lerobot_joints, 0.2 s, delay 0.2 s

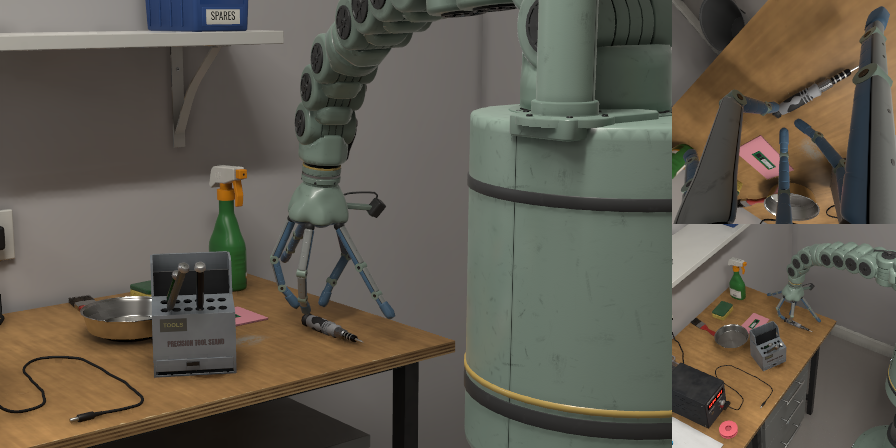R joints 1 32 7 5 4 18 -107, 669 -118 44, 14 0 -99, 0 100 0, 32, tips 0 -22 192, 136 -44 168, 13 18 191, -13 18 191, -137 -45 167. Torso joints 257. Camera -700 899 494, 77 -60 -19, -62 -79 0
{"j1.pos": 1.2, "j2.pos": 32.4, "j3.pos": 6.9, "j4.pos": 5.0, "j5.pos": 4.4, "j6.pos": 18.4, "j7.pos": -107.0, "grip.pos": 18, "thumb_x.pos": 0.0, "thumb_y.pos": -22.1, "thumb_z.pos": 191.6, "index_x.pos": 136.0, "index_y.pos": -44.2, "index_z.pos": 167.8, "middle_x.pos": 13.4, "middle_y.pos": 18.5, "middle_z.pos": 191.3, "ring_x.pos": -13.1, "ring_y.pos": 18.0, "ring_z.pos": 191.4, "little_x.pos": -137.3, "little_y.pos": -44.6, "little_z.pos": 166.6, "t1.pos": 257.0}

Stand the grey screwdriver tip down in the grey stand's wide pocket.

{"j1.pos": 1.3, "j2.pos": 34.3, "j3.pos": 6.6, "j4.pos": 3.4, "j5.pos": 5.4, "j6.pos": 18.8, "j7.pos": -105.0, "grip.pos": 18, "thumb_x.pos": 0.0, "thumb_y.pos": -22.8, "thumb_z.pos": 191.7, "index_x.pos": 138.4, "index_y.pos": -45.4, "index_z.pos": 165.1, "middle_x.pos": 13.7, "middle_y.pos": 18.4, "middle_z.pos": 191.7, "ring_x.pos": -13.1, "ring_y.pos": 18.6, "ring_z.pos": 191.4, "little_x.pos": -139.9, "little_y.pos": -45.8, "little_z.pos": 163.8, "t1.pos": 257.0}
